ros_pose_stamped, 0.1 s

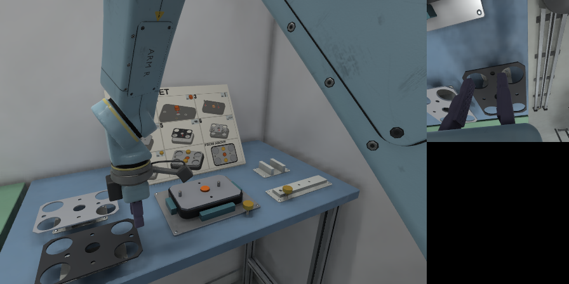R 517 130 74, -1 0 -100, -100 0 1, 34. Base. Camera 135 170 361, 83 -43 -34, -46 -89 1
pose: {position: {x: 0.5171, y: 0.1296, z: 0.0742}, orientation: {x: 0.708, y: -0.706, z: -0.003, w: 0.002}}
gripper: {position: 0.0342}
base: {forward: 0.0000, left: 0.0000, turn_left: 0.000}

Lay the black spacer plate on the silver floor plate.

pose: {position: {x: 0.5126, y: 0.1540, z: 0.0599}, orientation: {x: 0.708, y: -0.706, z: -0.003, w: 0.001}}
base: {forward: 0.0000, left: 0.0002, turn_left: 0.000}
